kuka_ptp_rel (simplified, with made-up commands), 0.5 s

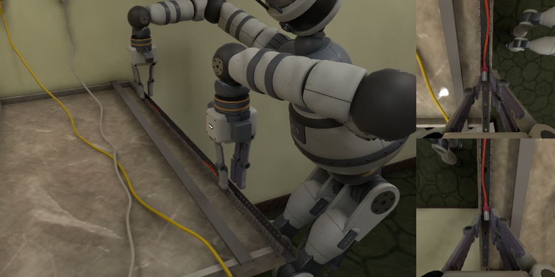R joints 157 58 51 90 -69 -87 102, 448 -367 44, 0 2 -100, 98 20 0, 19. L joints 157 56 67 128 -65 -88 168, 325 218 58, -1 2 -100, -98 -20 0, 19. Torso joints 354. Camera 510 830 471, -20 -87 -45, -98 22 0

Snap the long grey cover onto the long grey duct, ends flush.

R: PTP_REL {A1 0.16, A2 -1.24, A3 0.33, A4 -2.05, A5 0.87, A6 -0.86, A7 -0.89}
L: PTP_REL {A1 0.06, A2 -0.67, A3 0.13, A4 -1.40, A5 0.38, A6 -0.31, A7 -0.74}
